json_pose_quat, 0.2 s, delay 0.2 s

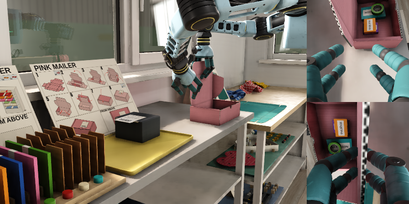R 492 -104 187, 0 0 -100, 100 -2 0, 0, tips 19 -5 131, 19 8 131, -19 7 130, -19 -6 130. L 463 76 145, 11 -71 -70, -98 2 -18, 42, tips 19 29 131, 19 -29 131, -19 -28 131, -19 28 131. Base. Camera -130 1206 344, 55 -81 -19, -83 -56 0
{"right": {"position": [0.492, -0.104, 0.187], "rotation": [0.001, -0.715, -0.699, 0.001], "gripper": 0.000, "thumb": [0.019, -0.005, 0.131], "index": [0.019, 0.008, 0.131], "middle": [-0.019, 0.007, 0.130], "ring": [-0.019, -0.006, 0.130]}, "left": {"position": [0.463, 0.076, 0.145], "rotation": [0.214, 0.621, -0.681, 0.324], "gripper": 0.042, "thumb": [0.019, 0.029, 0.131], "index": [0.019, -0.029, 0.131], "middle": [-0.019, -0.028, 0.131], "ring": [-0.019, 0.028, 0.131]}, "base": [0.000, 0.000, 0.000]}

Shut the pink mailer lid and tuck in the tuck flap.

{"right": {"position": [0.492, -0.105, 0.187], "thumb": [0.019, 0.012, 0.122], "index": [0.019, -0.021, 0.113], "middle": [-0.019, -0.019, 0.114], "ring": [-0.019, 0.018, 0.115]}, "left": {"position": [0.464, 0.069, 0.145]}}
